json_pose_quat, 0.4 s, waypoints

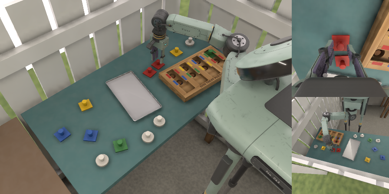R 758 -108 52, 1 -1 -100, -99 -17 -1, 36. Base. Camera -24 569 996, 50 -38 -78, -61 -80 0
{"arm": {"position": [0.758, -0.108, 0.052], "rotation": [0.000, -0.764, 0.645, -0.005], "gripper": 0.036}, "base": [0.000, 0.000, 0.000]}

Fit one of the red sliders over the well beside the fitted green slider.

{"arm": {"position": [0.758, -0.108, 0.042], "rotation": [0.002, -0.766, 0.643, -0.003], "gripper": 0.017}}
